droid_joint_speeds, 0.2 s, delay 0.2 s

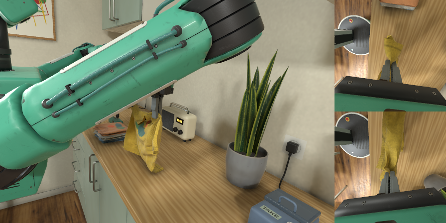R joints 128 29 -106 110 -58 83 -31, 479 -79 252, 0 0 -100, 97 26 0, 2. L joints 117 36 -94 112 115 -93 -14, 481 115 246, -1 0 -100, 100 0 -1, 5. Torso joints 580. Camera 135 -647 436, 55 80 -25, 83 -55 8

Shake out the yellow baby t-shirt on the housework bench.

[0.00, 0.00, 0.00, 0.00, 0.00, 0.00, 0.00, 1.00, 0.00, 0.00, 0.00, 0.00, 0.00, 0.00, 0.00, 0.99, 0.000]
